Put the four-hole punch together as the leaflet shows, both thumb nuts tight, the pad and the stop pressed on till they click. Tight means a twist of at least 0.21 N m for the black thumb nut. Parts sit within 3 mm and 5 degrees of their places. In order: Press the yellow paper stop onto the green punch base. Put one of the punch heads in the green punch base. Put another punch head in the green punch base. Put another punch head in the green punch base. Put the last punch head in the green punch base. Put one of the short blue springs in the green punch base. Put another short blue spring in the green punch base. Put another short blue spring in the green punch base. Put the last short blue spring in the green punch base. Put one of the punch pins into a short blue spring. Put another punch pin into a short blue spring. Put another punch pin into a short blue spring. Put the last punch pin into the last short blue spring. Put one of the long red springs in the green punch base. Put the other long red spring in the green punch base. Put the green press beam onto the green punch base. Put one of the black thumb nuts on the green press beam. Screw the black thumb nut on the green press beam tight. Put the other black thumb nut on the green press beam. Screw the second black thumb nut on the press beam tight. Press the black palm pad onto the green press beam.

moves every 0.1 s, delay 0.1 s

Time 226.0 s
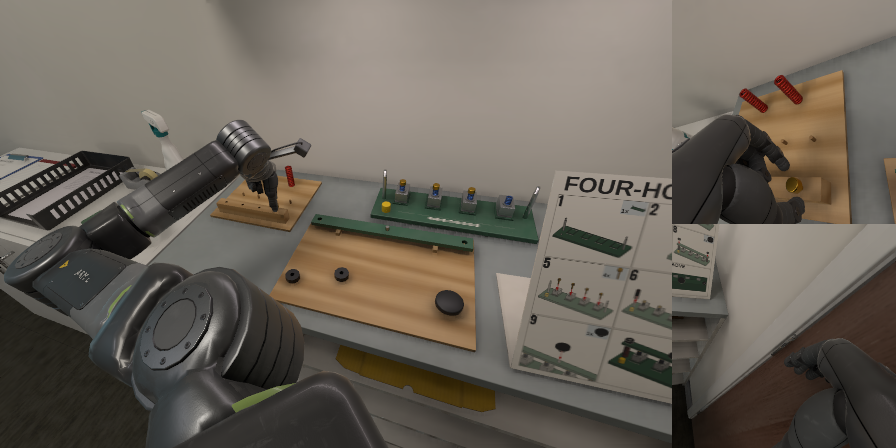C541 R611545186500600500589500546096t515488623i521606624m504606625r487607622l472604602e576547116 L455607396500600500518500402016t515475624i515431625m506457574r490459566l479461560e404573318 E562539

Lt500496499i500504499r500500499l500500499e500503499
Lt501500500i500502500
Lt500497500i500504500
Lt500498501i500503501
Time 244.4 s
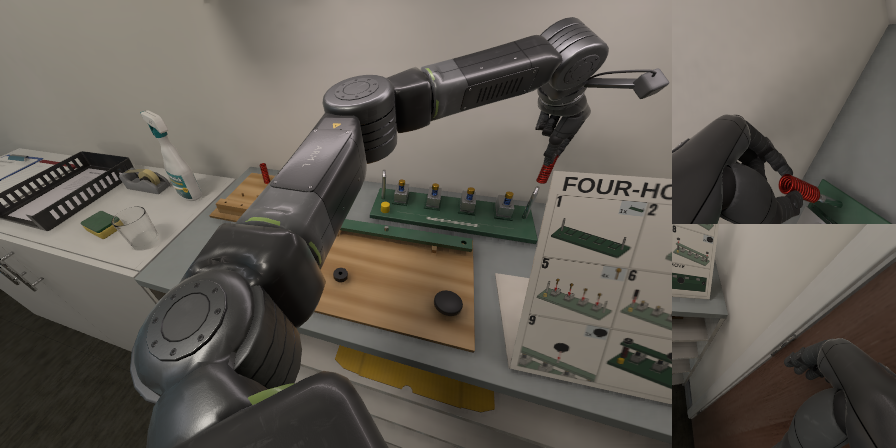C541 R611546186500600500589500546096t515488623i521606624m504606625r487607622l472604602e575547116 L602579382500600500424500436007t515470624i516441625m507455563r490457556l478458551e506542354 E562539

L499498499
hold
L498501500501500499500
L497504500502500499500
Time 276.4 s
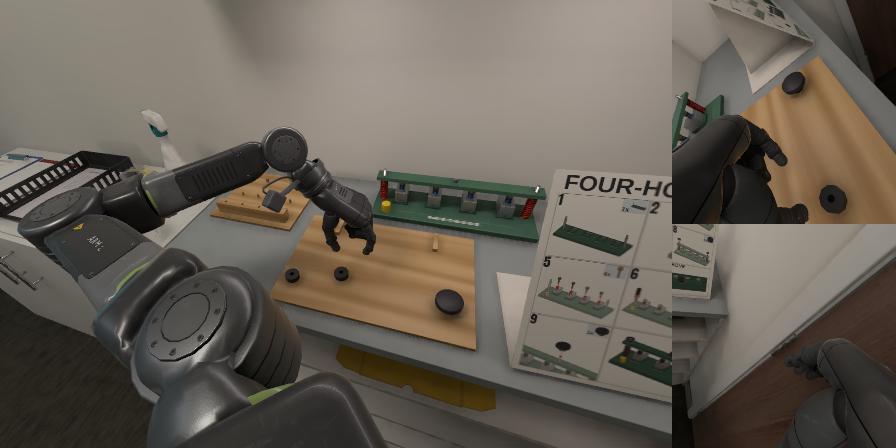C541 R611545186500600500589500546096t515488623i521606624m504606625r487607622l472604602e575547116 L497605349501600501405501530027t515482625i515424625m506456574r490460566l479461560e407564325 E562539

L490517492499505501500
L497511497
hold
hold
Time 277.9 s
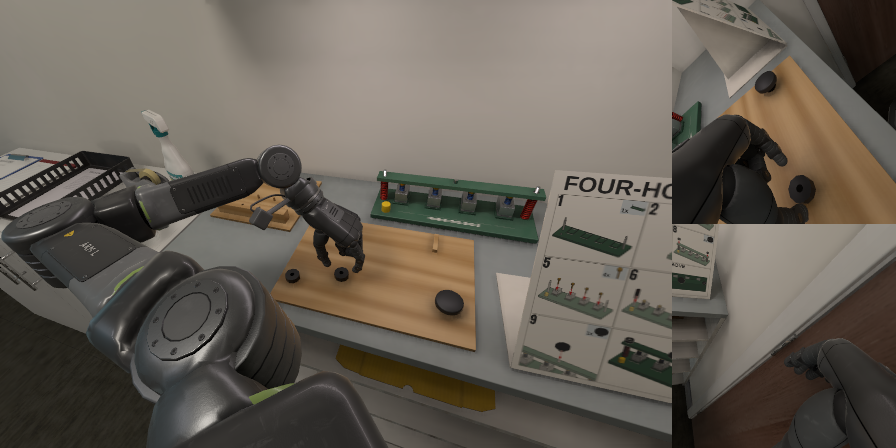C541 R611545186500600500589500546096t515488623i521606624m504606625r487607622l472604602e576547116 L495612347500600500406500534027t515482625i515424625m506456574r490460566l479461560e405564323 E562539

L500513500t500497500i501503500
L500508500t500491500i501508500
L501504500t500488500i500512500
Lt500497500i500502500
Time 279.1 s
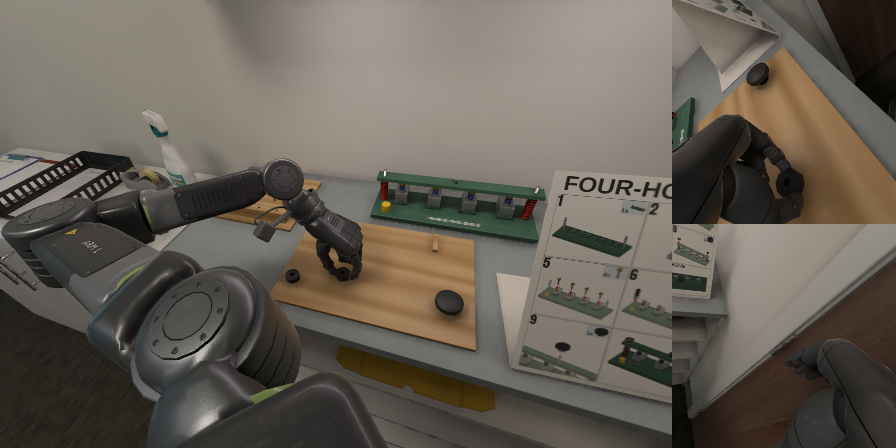C541 R611545186500600500589500546096t515488623i521606624m504606625r487607622l472604602e576547116 L495616347500600501406500534011t515471624i516434625m506456568r490460561l479461555e405564323 E562539

L517481506500498500500m500500497r500499497l500499498
L531480510500497500500
L542483514500495500500m500500497r500499498l500499498
L548487516500493500500
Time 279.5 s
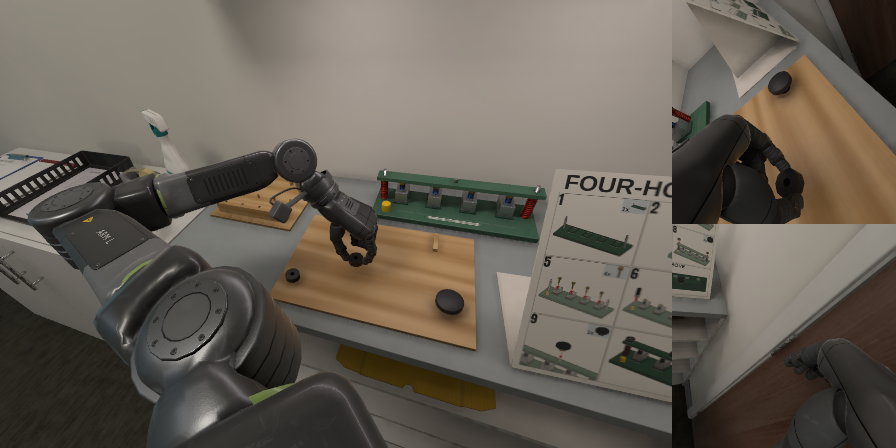C541 R611545186500600500589500546096t515488623i521606624m504606625r487607622l472604602e576547116 L504608350500600501405500531011t515471624i515434625m506456565r490460558l479460553e410563330 E562539

L551487517500493500500
L550488517500493500500m500499499r500499499l500499499
L550487517500492500500
L549487516500492500500
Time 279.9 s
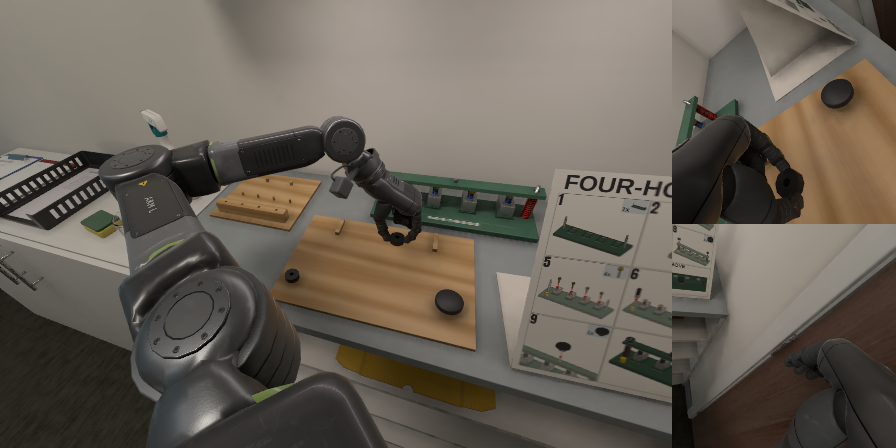C541 R611545185500600500589500546096t515488623i521606624m504606625r487607622l472604602e575547116 L525603357499600500402499521012t515471624i515434625m506456563r490459557l478459551e425558345 E562539

L550487517501492499500r499499499
L550488517501492499500
L550488517501492500500e546490518
L550488517501492500500e547487515
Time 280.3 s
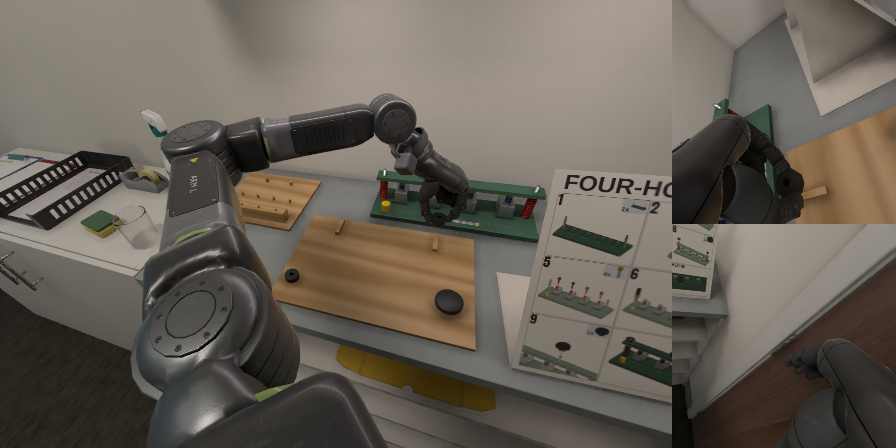C541 R611545185500600500589500546096t515488623i521606624m504606625r487607622l472604602e575547116 L547598364500600500400500509012t515471624i515434625m506455563r490458556l478458551e444554356 E562539

L549487517501492499500e545488510
L549487517501492499500e549489508
L549487517501493500500e550489504
L549487517501493500500e551491501
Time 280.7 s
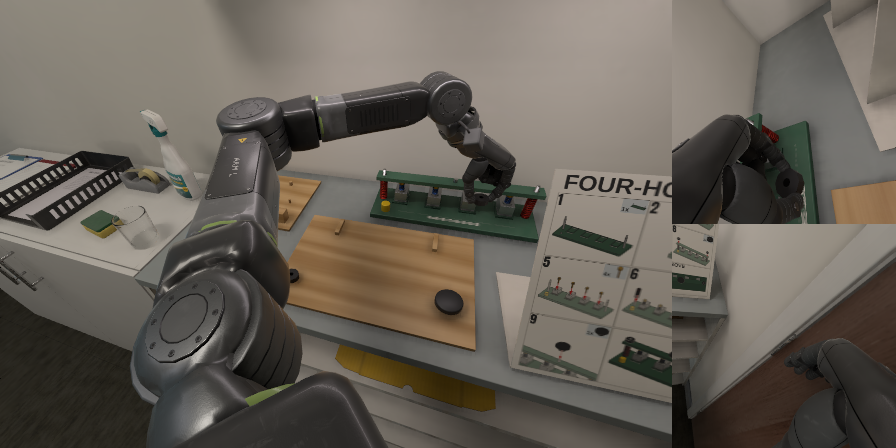C541 R611545185500600500589500546096t515488623i521606624m504606625r487607622l472604602e575547116 L572592372499600500400499496012t515471624i515434625m506455563r490458556l478458551e471548361 E562539

L548488517501492500500e551490497
L548488517501492499500e550490493
L546488516501493499500
L541493515501495500500
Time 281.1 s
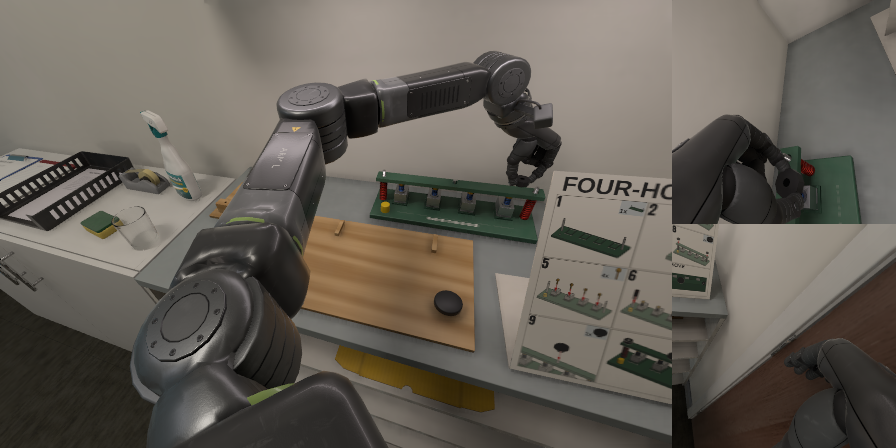C541 R611546186500600500589500546096t515488623i521606624m504606625r487607622l472604602e575547116 L591588378500600500401499486012t515471624i515434625m506455563r490458556l478458551e489546359 E562539

L528503511
L514510506501499499500
L503509504
L499502502
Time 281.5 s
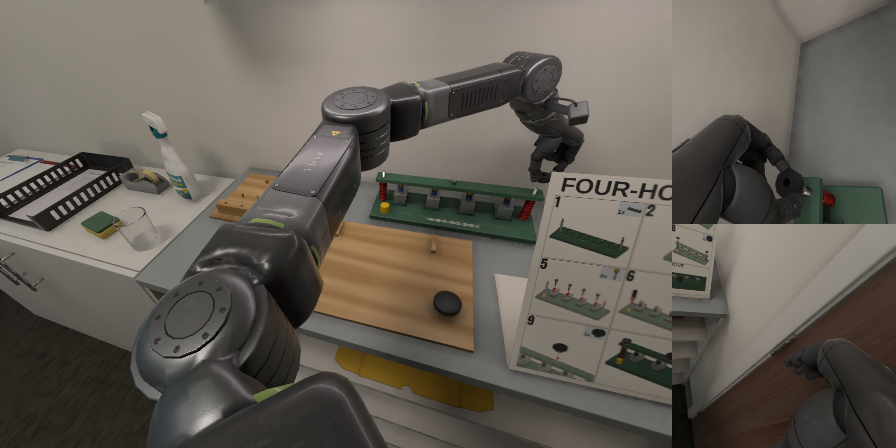C541 R611546186500600500589500546096t515488623i521606624m504606625r487607622l472604602e574547115 L601591382499600500402499482012t515471624i515434625m506455563r490458556l478458551e504547355 E562539

hold
hold
hold
hold
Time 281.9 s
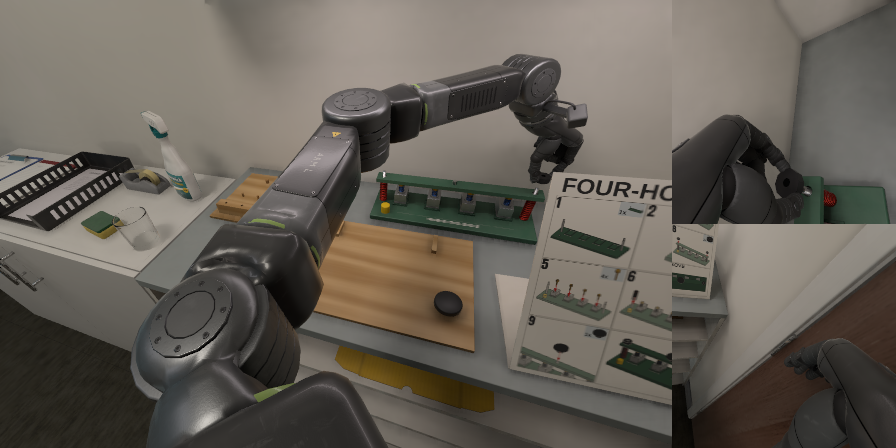C541 R611546186500600500589500546096t515488623i521606624m504606625r487607622l472604602e575547115 L602591382500600500402500482012t515471624i515434625m506455563r490458556l478458551e504547355 E562539

L498499500
L497498499
hold
hold
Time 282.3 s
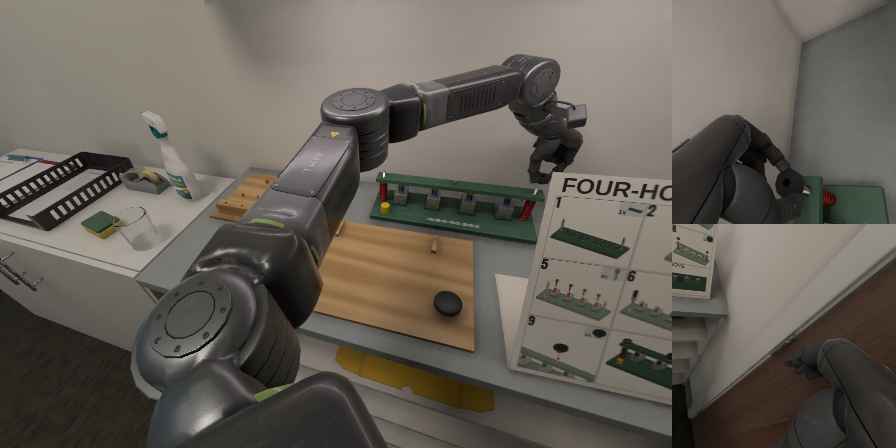C541 R611546186500600500589500546096t515488623i521606624m504606625r487607622l472604602e575547115 L601591382500600500402500482012t515471624i515434625m506455563r490458556l478458551e504547355 E562539

hold
L498503500502500498500
L497507499503500496500
L497507499
L498504499501500499500
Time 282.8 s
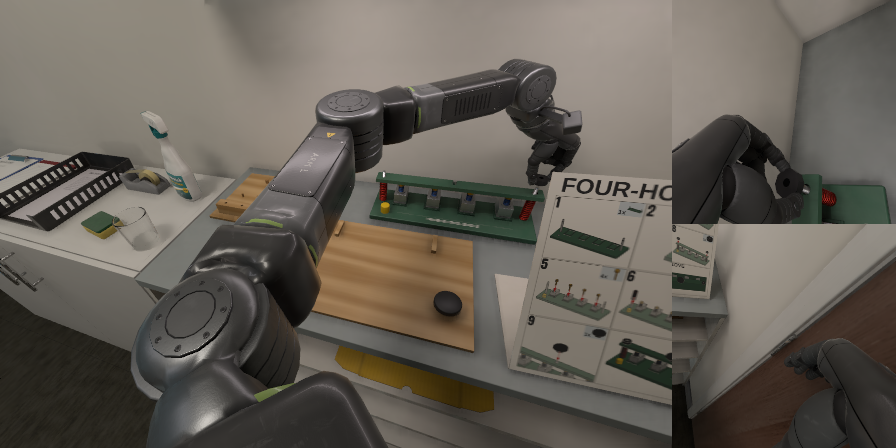C541 R611546186500600500589500546096t515488623i521606624m504606625r487607622l472604602e575547115 L601592382502600503402503482012t515471624i515434625m506455563r490458556l478458551e501548356 E562539

L499502499
L500502500
L500502500
L499502499
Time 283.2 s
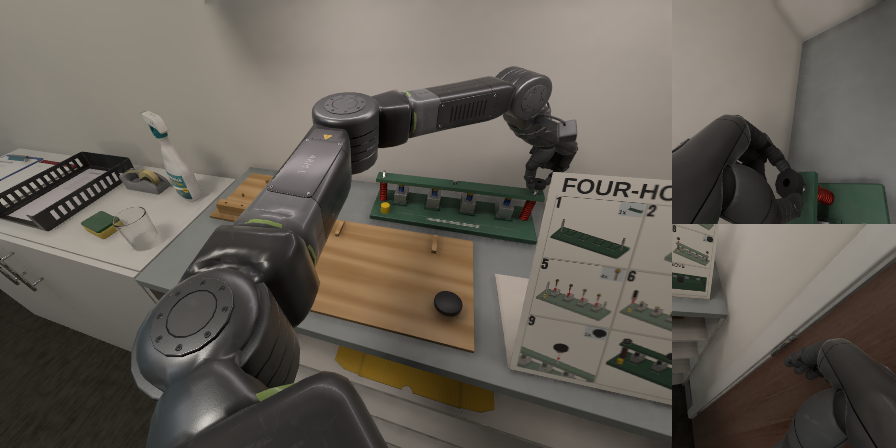C541 R611546186500600500589500546096t515488623i521606624m504606625r487607622l472604602e575547115 L601595382503600504402504482012t515471624i515434625m506455563r490458556l478458551e501549357 E562539

L499501499
L499500500
hold
hold
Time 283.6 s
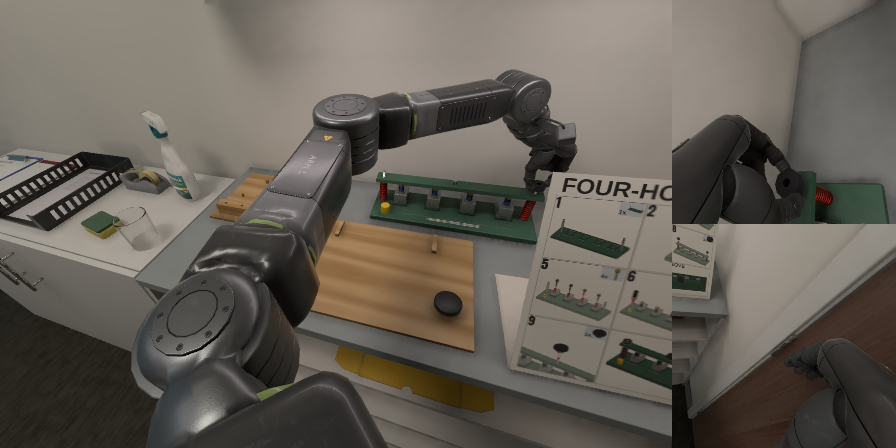C541 R611546186500600500589500546096t515488623i521606624m504606625r487607622l472604602e575547115 L601595382503600504402504482012t515471624i515434625m506455563r490458556l478458551e501549357 E562539

L499500500
L499501500
L499502500
L499502499t500491498i501510498r500499500
Lt500497499i500503499
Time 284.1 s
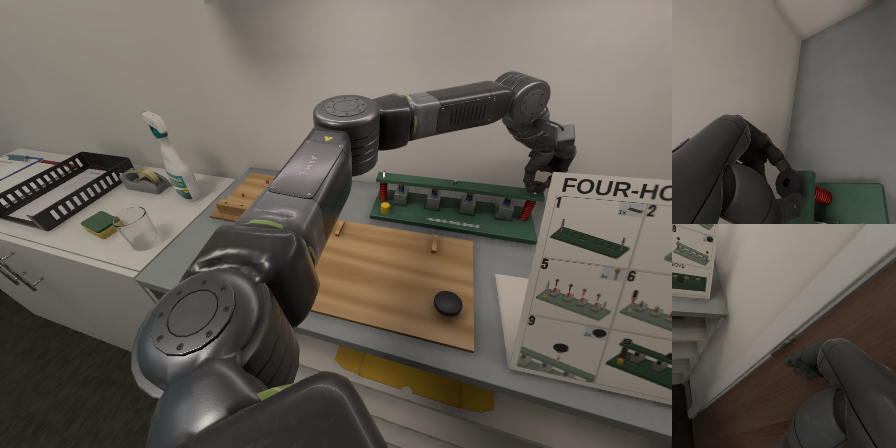C541 R611546186500600500589500546096t515488623i521606624m504606625r487607622l472604602e575547115 L601596382503600504402504482012t515471624i515434625m506455563r490458556l478458551e500550357 E562539

Lt500501500i500499500r500501500
Lt500502500r500501500
Lt500502500i500499500
Lt500502500i500498500
Lt500506500i500494500m500500502r500500501l500501501
Lt500511500i500489500m500501506r500502503
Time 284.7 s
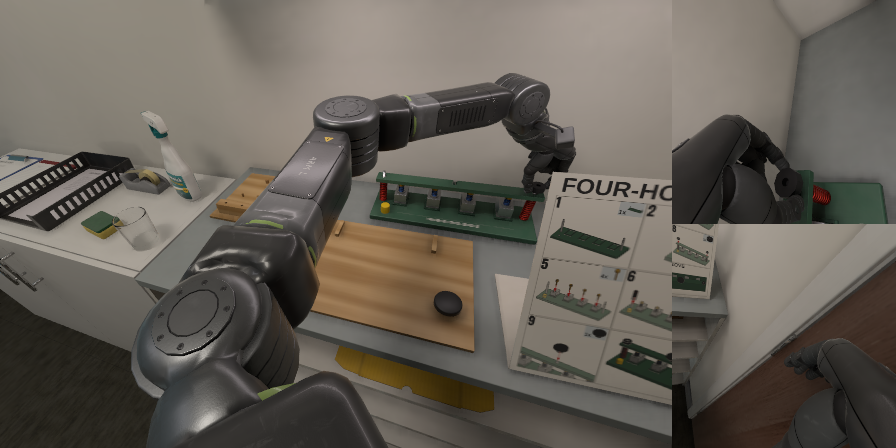C541 R611546186500600500589500546096t515488623i521606624m504606625r487607622l472604602e575547115 L601597382503600504402504482016t515474624i515431625m506455563r490458556l478458551e500550357 E562539

Lt500510500i500491500r500501506l501502505
L499499500m500500506l501501503
Lm500500506r500500503l501502504
Lr500500502l501502503
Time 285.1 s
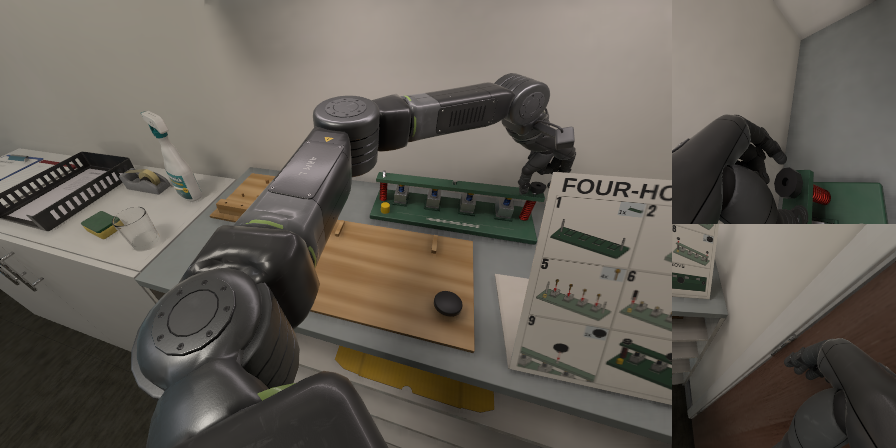C541 R611546186500600500589500546096t515488623i521606624m504606625r487607622l472604602e575547115 L601597382503600504402504482031t515484624i515421625m506456569r490460561l478460555e500550357 E562539

L498498500r500500502l501501503
L493498500498504502500m500500501r500500502
L488498498497507503500r500500502
L488499492498505502500r500500502l500500501
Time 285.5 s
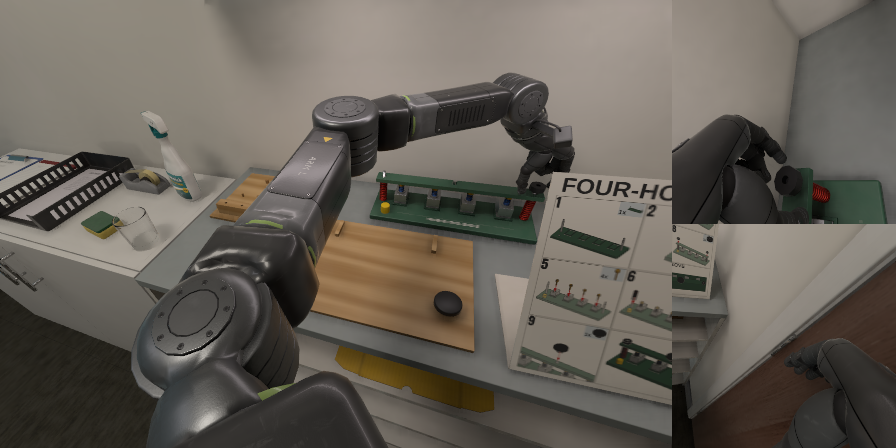C541 R611546186500600500589500546096t515488623i521606624m504606625r487607622l472604602e575547115 L599597382501600502401502486032t515485624i515421625m506456574r490460564l479462558e500550357 E562539

L489499486499502501500e488495504
L485499487l500499501
L481499493i501506500
L480499503i501507500
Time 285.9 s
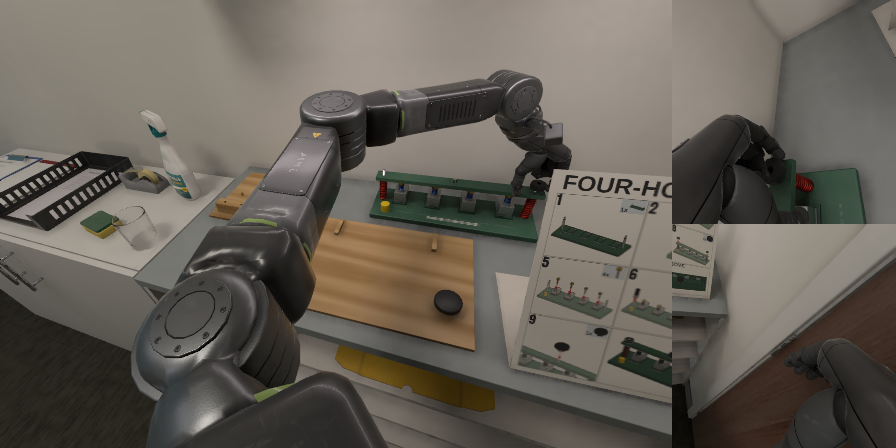C541 R611545185500600500589500546096t515488623i521606624m504606625r487607622l472604602e574547116 L593596377500600501401500490034t515485624i515416625m506456574r490460566l479461559e492548359 E562539

L482499512i500508500
L490500519i499507500
L498501522
L509501518i498498500
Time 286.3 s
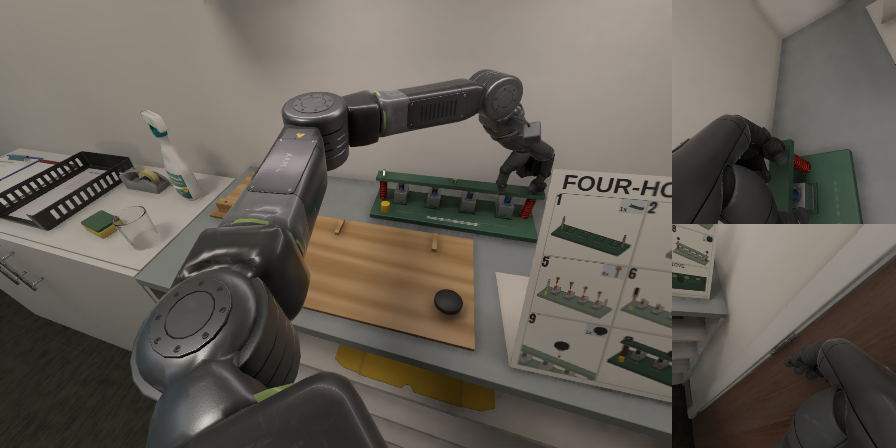C541 R611545185500600500589500546096t515488623i521606624m504606625r487607622l472604602e575547116 L589596382500600500401500490029t515485624i516426625m506456574r490460566l479461559e491549360 E562539

L516500511i499497500
L518499501i499493500
L518500492i499491500
L513500484i500491500
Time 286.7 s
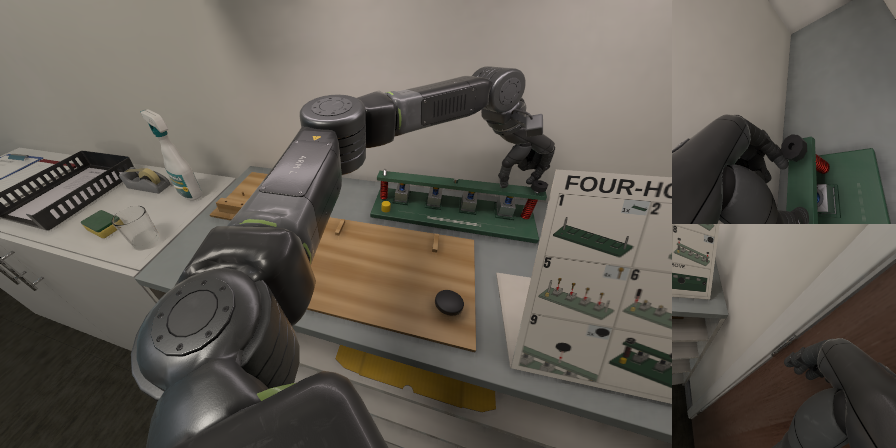C541 R611545185500600500589500546096t515488623i521606624m504606625r487607622l472604602e575547115 L593596386500600500401500489028t515485624i515427625m506456574r490460566l479461559e497550358 E562539

L506499479i501494500
L495498479i502499501e489494503
L486498485i502502501
L482498494i501504500
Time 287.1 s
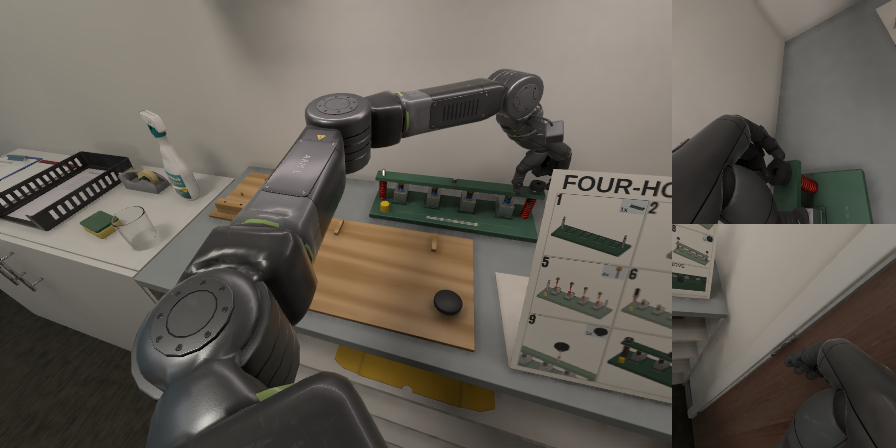C541 R611545185500600500589500546096t515488623i521606624m504606625r487607622l472604602e574547116 L595596378500600501401500489035t515485624i515415625m506456574r490460566l479461559e494548358 E562539

L481500503i500506500
L484500512
L489500519i498507500
L498500523i498504499
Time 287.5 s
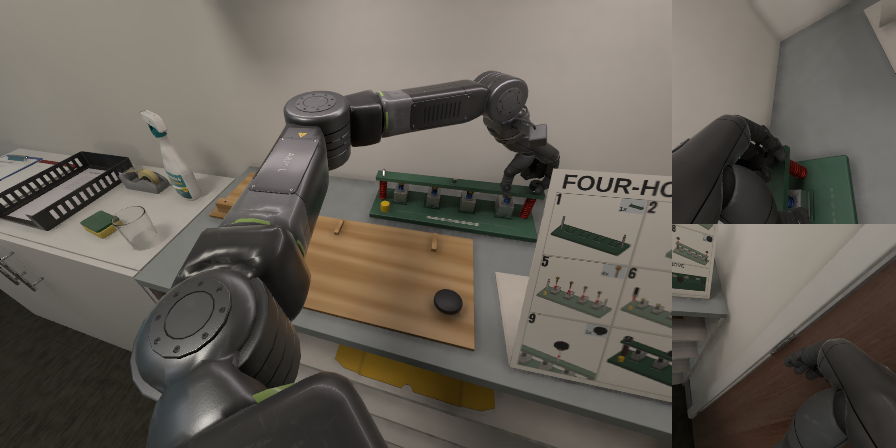C541 R611545186500600500589500546096t515488623i521606624m504606625r487607622l472604602e575547116 L589596379500600500400500490031t515485624i518423626m506456574r490460566l479461559e489549360 E562539

L508501520i497499499
L516501511i498496500
L520500501
L518500491i499493501
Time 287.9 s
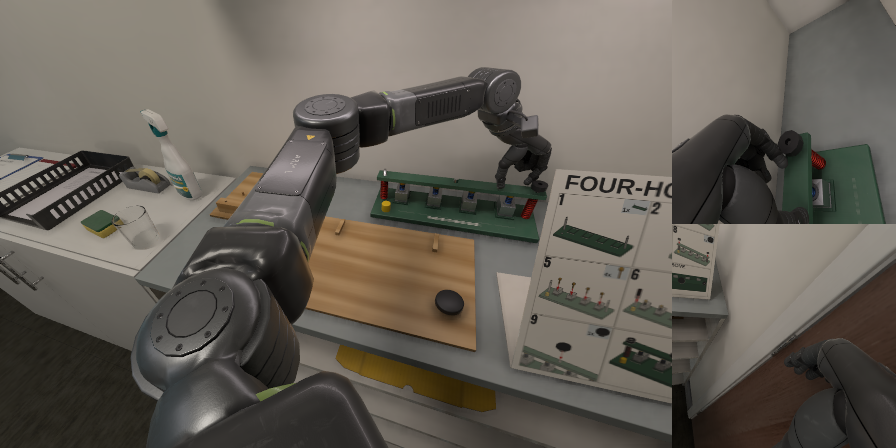C541 R611545185500600500589500546096t515488623i521606624m504606625r487607622l472604602e575547115 L591596386500600500401500489028t515485624i515427624m506456574r490460566l479461559e495549358 E562539

L513499484i500493500
L505499479i501495500e499494500
L496498478i502500500
L486498485i502503500
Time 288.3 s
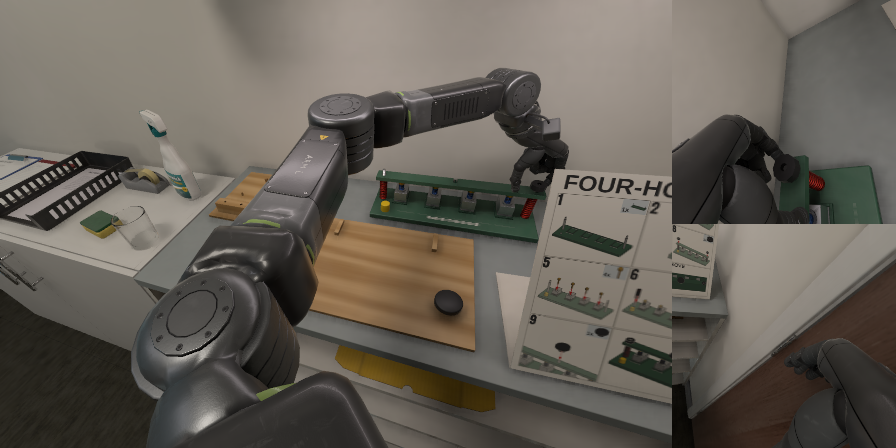C541 R611545185500600500589500546096t515488623i521606624m504606625r487607622l472604602e574547115 L596596379500600500401500489034t515485624i514416625m506456574r490460566l479461559e496548357 E562539

L481499494i501504500
L481500504i501504500
L484500512i500506500
L490500519i499507500
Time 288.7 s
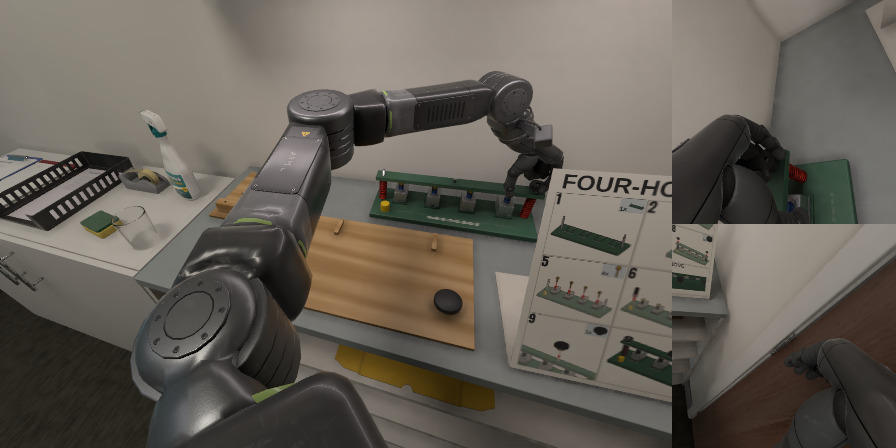C541 R611545185500600500589500546096t515488623i521606624m504606625r487607622l472604602e575547116 L590596378500600500401500490034t515485624i518417625m506456574r490460566l479461559e489548360 E562539

L498500523i497505500
L508501519
L516501512i498496500
L520500502i499495500
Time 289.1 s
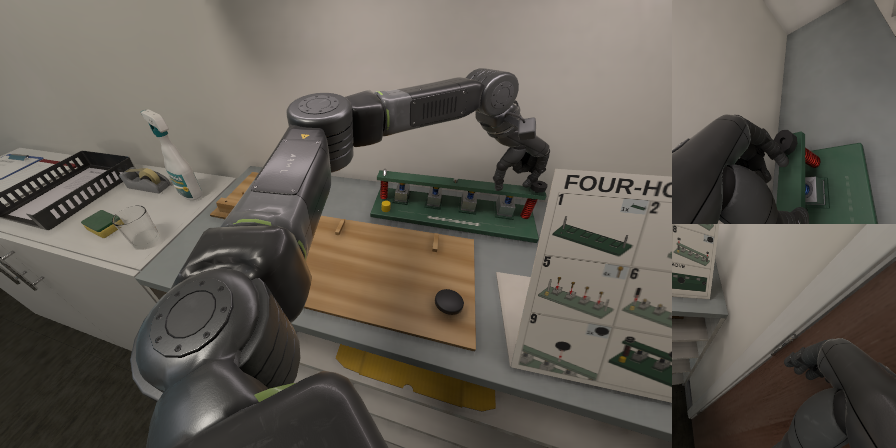C541 R611545185500600500589500546096t515488623i521606624m504606625r487607622l472604602e575547116 L590596385500600500401500489028t515485624i515428625m506456574r490460566l479461559e495549358 E562539

L519499492i499492501
L513499483i499492501
L506499478i500495500e500496500
L495499480i502500500e491495503
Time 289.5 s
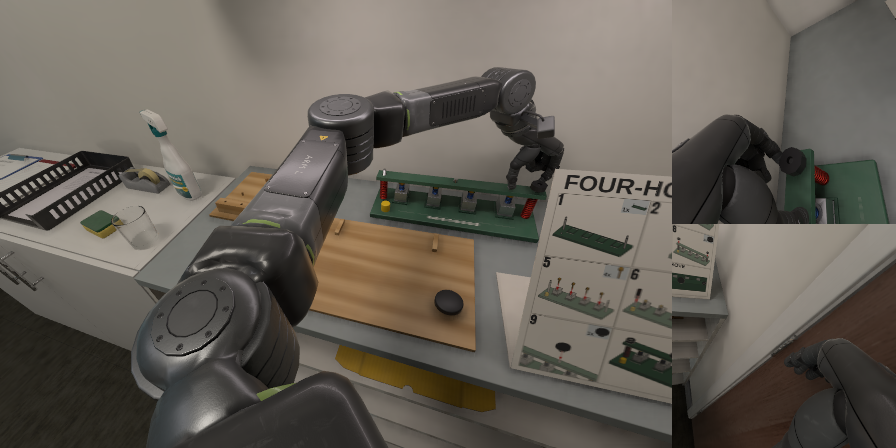C541 R611545185500600500589500546096t515488623i521606624m504606625r487607622l472604602e575547115 L596596382500600500401500489034t515485624i513417626m506456574r490460566l479461559e498549357 E562539

L486498485i502503500e483496505
L481499494i502503500e480498505
L480499503i501505500
L485499512i500506500
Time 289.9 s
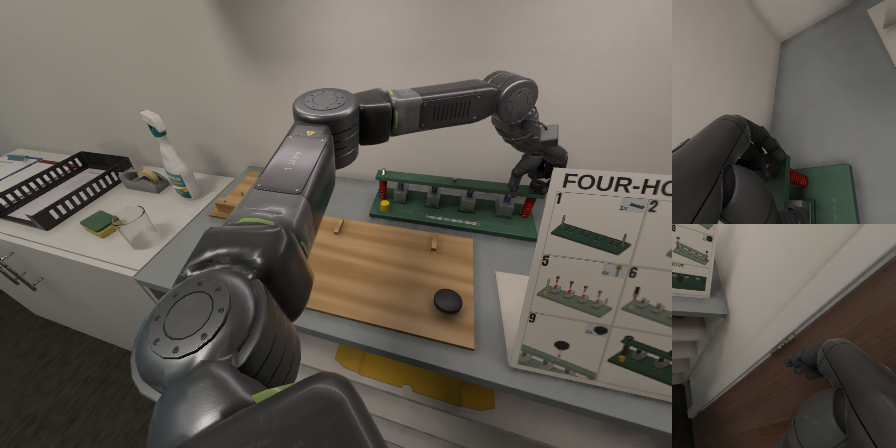C541 R611545185500600500589500546096t515488623i521606624m504606625r487607622l472604602e575547116 L592596377500600501401500489034t515485624i516416626m506456574r490460566l479461559e492547359 E562539

L490499519i499506500
L498500523i498504499
L508501520
L516501511i497496500
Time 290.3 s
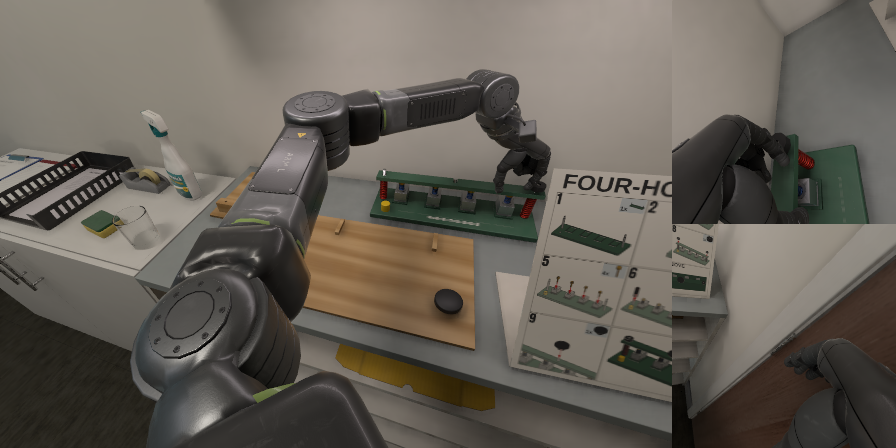C541 R611545186500600500589500546096t515488623i521606624m504606625r487607622l472604602e575547116 L589596383500600500401500490029t515485624i517426625m506456574r490460566l479461559e491548360 E562539

L520501503i497493501
L521500492i498491501
L519500486i499491500
L512499487
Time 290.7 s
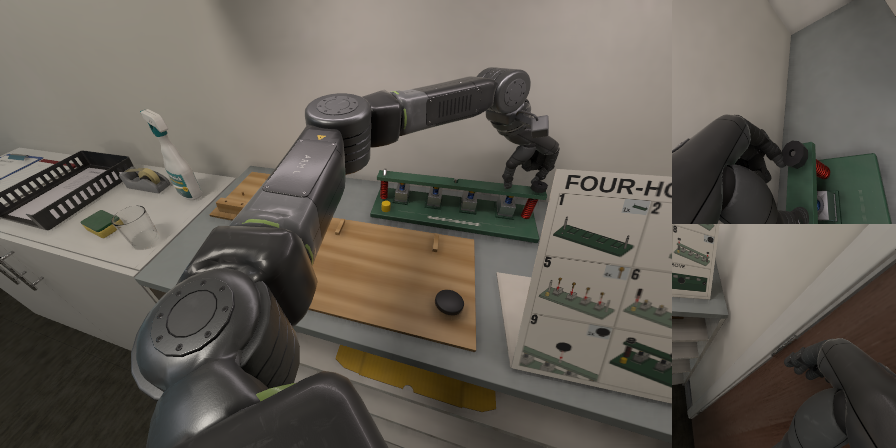C541 R611545185500600500589500546096t515488623i521606624m504606625r487607622l472604602e575547115 L596596384500600500401500489032t515485624i513420625m506456574r490460566l479461559e500549356 E562539

Li501499500
Li501502500
L499499500
Li501502500
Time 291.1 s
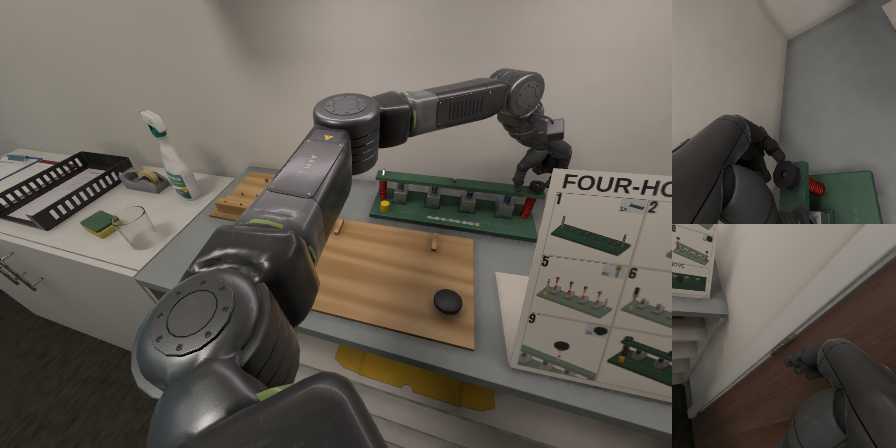C541 R611545185500600500589500546096t515488623i521606624m504606625r487607622l472604602e575547116 L598596382500600500401500489033t515485624i514419625m506456574r490460566l479461559e500549357 E562539

L498498499
L495498498
L493498492
L492499486i500501500e487495503
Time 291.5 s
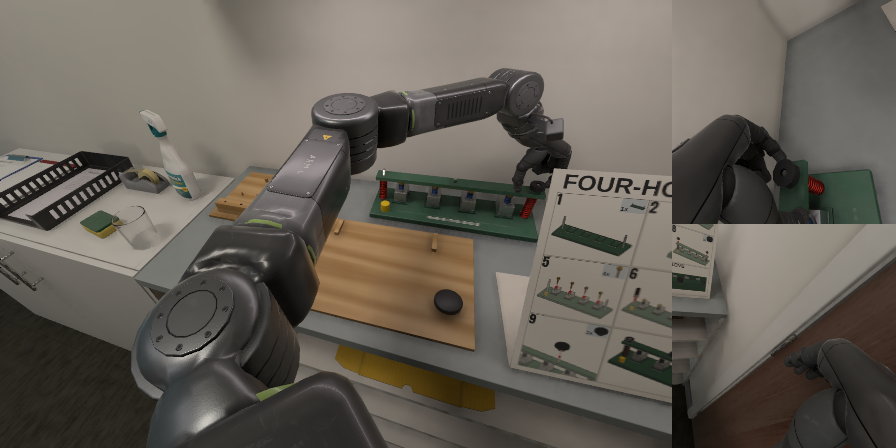C541 R611545185500600500589500546096t515488623i521606624m504606625r487607622l472604602e575547116 L597596381500600500401500489032t515485624i515420625m506456574r490460566l479461559e499549357 E562539

L488499487499500500500e485496504
L483498493i500505500e481497504
L481500501
L482499509i500507500
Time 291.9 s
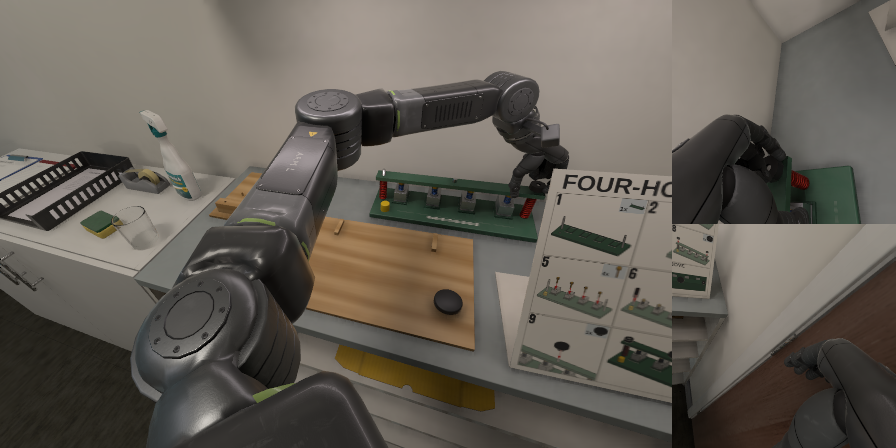C541 R611545185500600500589500546096t515488623i521606624m504606625r487607622l472604602e575547116 L593596377500600500401500489034t515485624i515417625m506456574r490460566l479461559e493548359 E562539

L488500516
L494500520i498503500
L503500519
L511501515i498497500
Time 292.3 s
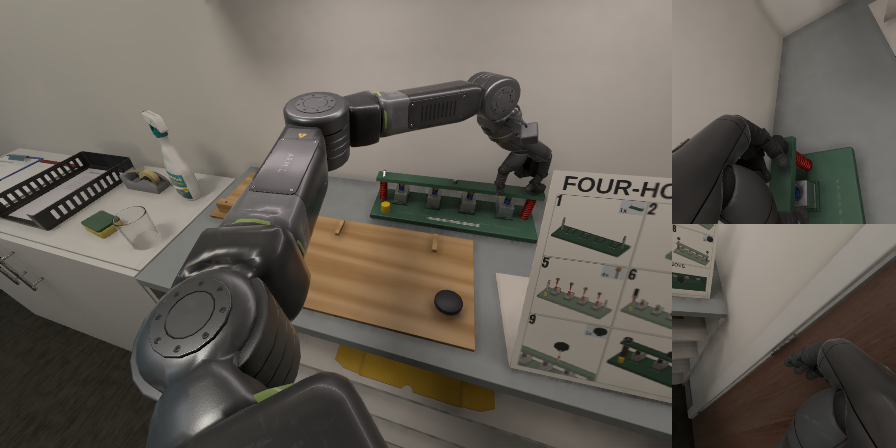C541 R611546186500600500589500546096t515488623i521606624m504606625r487607622l472604602e575547116 L589597383500600500401500489030t515485624i515425625m506456574r490460566l479461559e492549359 E562539

L516500507i500496500
L519499499i500493500
L518499491i500494500
L517499487t500497500i501502500
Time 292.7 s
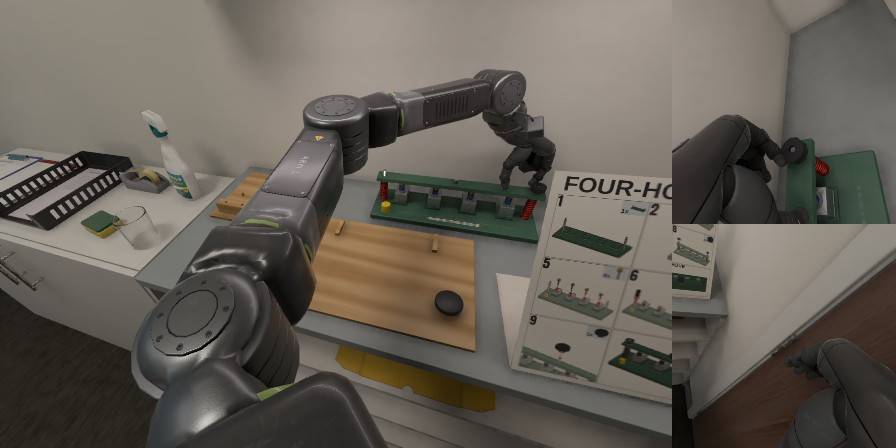C541 R611546186500600500589500546096t515488623i521606624m504606625r487607622l472604602e575547115 L595597385500600499401500489031t515485624i514423625m506456574r490460566l479461559e499549357 E562539

L519499499500498500500t500495500i501502500
L518498514501495500500i501500500
L500499511t500496500
L482499499500498499500t500496500e475495509
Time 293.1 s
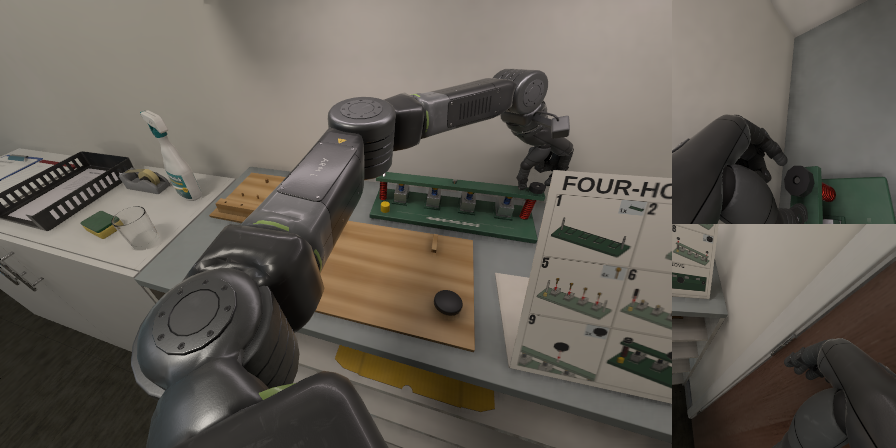C541 R611546186500600500589500546096t515488623i521606624m504606625r487607622l472604602e575547116 L602597387499600500401499485027t515481624i515422625m506456574r490460566l479461559e506550354 E562539

L483498481500499499500e472491510
L498498468t501500500i500502500
L516499477t500496500i500508500m500500499r500500499l500500499
L524500497t501491499i501514499m500500497r500500497l500500497
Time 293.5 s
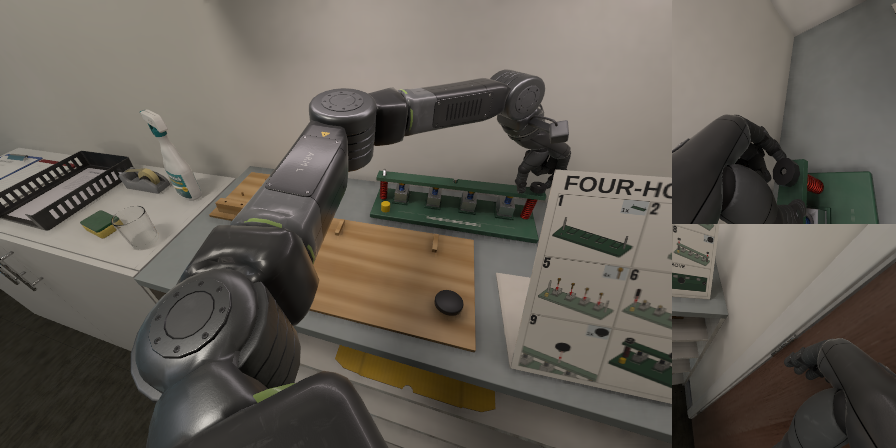C541 R611545185500600500589500546096t515488623i521606624m504606625r487607622l472604602e575547115 L598597379500600500401500484025t515478624i515420625m506456574r490460566l479461559e499547357 E562539

L515500519t501487497i502515498
L498500532t500502500i500500501m500500502r500500501l500500501
L482499526t494499500i499498501m500500503
L473500511t490494499i500501500m500500501r500500501l500500501
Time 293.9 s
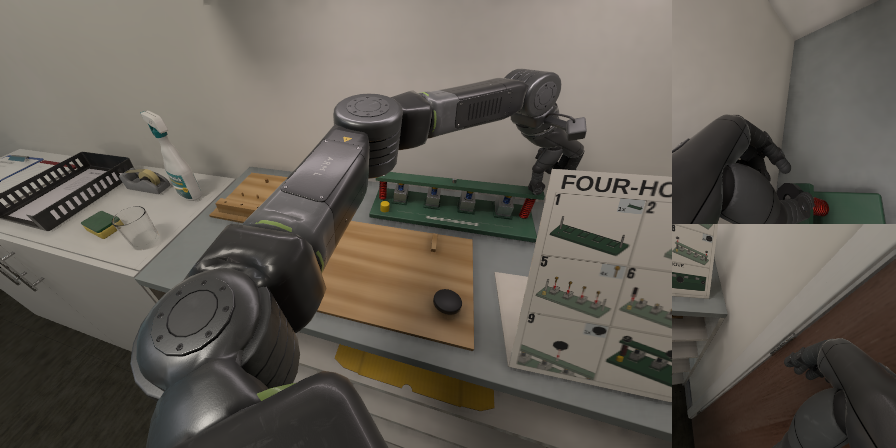C541 R611546186500600500589500546096t515488623i521606624m504606625r487607622l472604602e575547117 L603597385499600499401499484019t525478624i516432625m506456573r490460564l479461558e506549355 E562539

L483499485t494499500i499499500m500500501r500500501l500500501
L499499468e487491503
L514499472t499504501i501508500
L521498494i502511499
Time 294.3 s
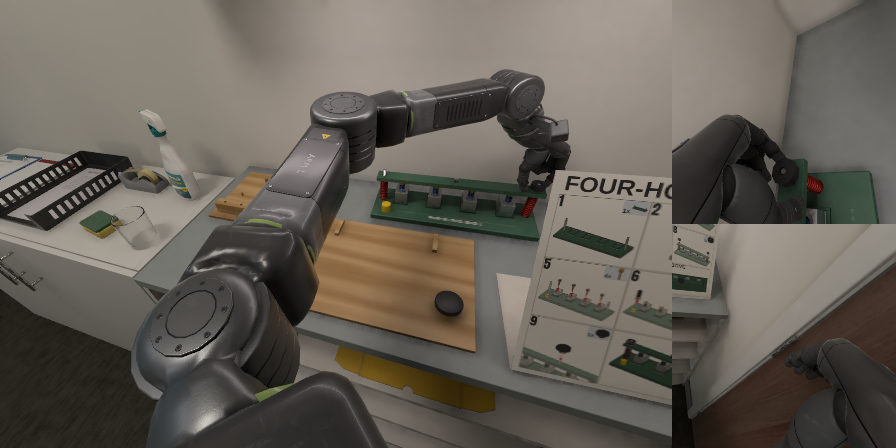C541 R611545185500600500589500546096t515488623i521606624m504606625r487607622l472604602e575547115 L599597379500600500401500483021t515475624i513421626m507456574r490460566l478461559e499548356 E562539

L514500518i501503499
L499500532
L482499522
L475499505t495495499i500499501
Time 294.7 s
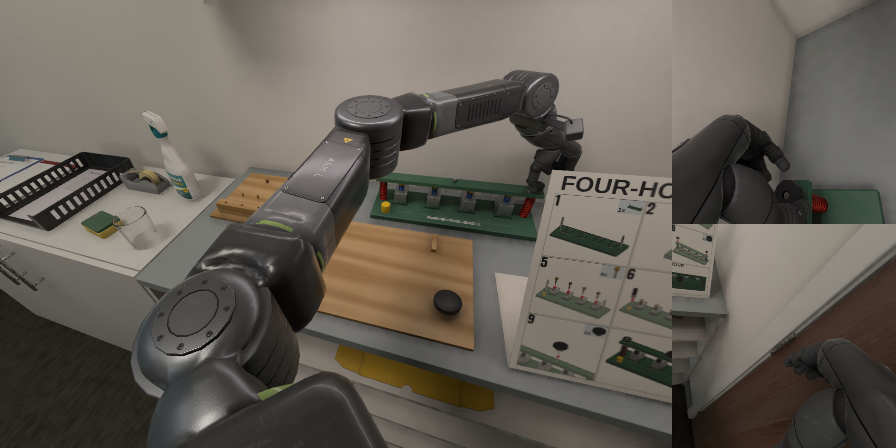C541 R611546186500600500589500546096t515488623i521606624m504606625r487607622l472604602e574547116 L603597386499600500401499484022t518481625i516431625m507456575r490460566l478461560e506550355 E562539

L484499482
L499498467t500499500i500501500e488493504
L515500473i501509499e510495496
L522499494i501511499e526501491
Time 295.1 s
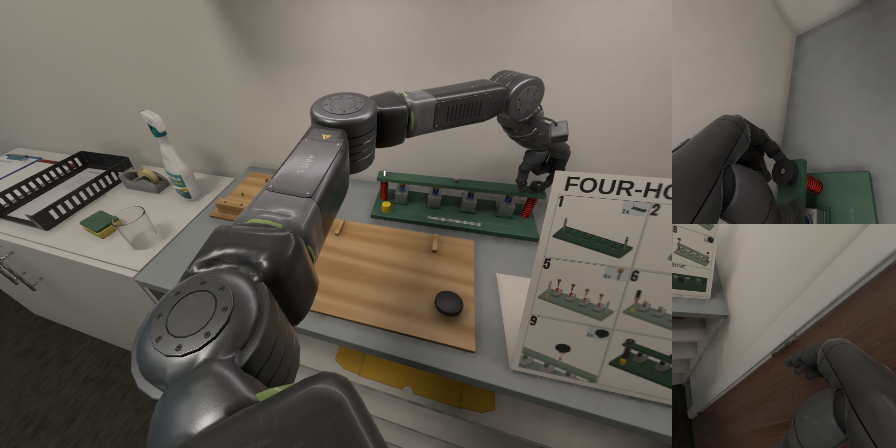C541 R611545185500600500589500546096t515488623i521606624m504606625r487607622l472604602e575547115 L599597380500600500401500484023t515477624i514421626m507456575r490460566l478461560e499548356 E562539

L514498518i500503500e526505491
L498500532i501500500e515507495
L482499523i500499500e490501504
L475499505t495494499
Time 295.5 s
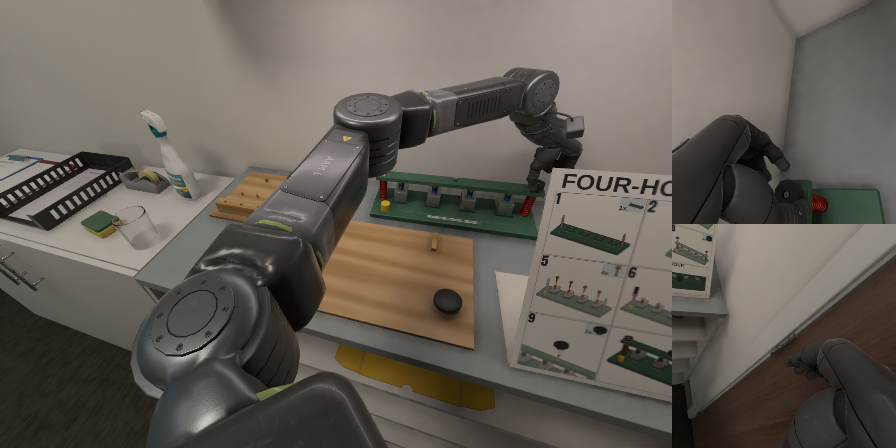C541 R611545186500600500589500546096t515488623i521606624m504606625r487607622l472604602e574547116 L603597385499600499401499484023t519482625i515431626m507456575r490460566l478461560e508549354 E562539

L484499481t498497499
L500499467t500499500
L516499473i502510499
L522499494t500501500i502512499
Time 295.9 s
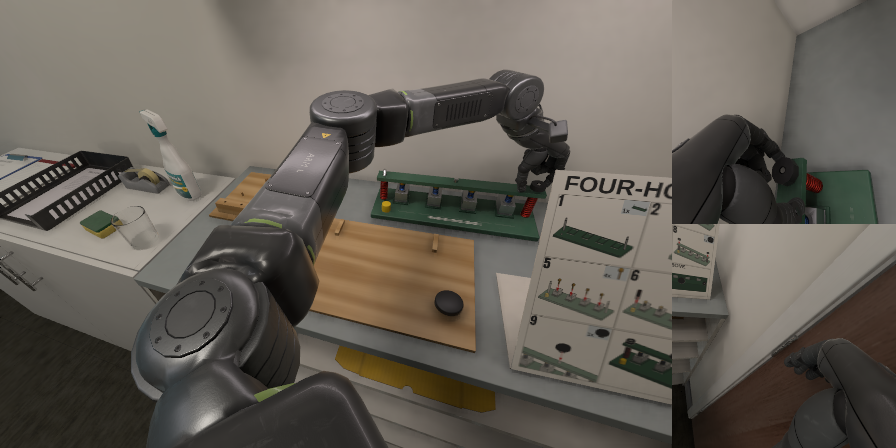C541 R611545185500600500589500546096t515488623i521606624m504606625r487607622l472604602e575547115 L599597380500600500401500483022t515476624i513421626m507456575r490460566l478461560e499548356 E562539

L514499518i500503500
L498500531i500499500
L482499523
L475499505t495494499i500499500e473496511
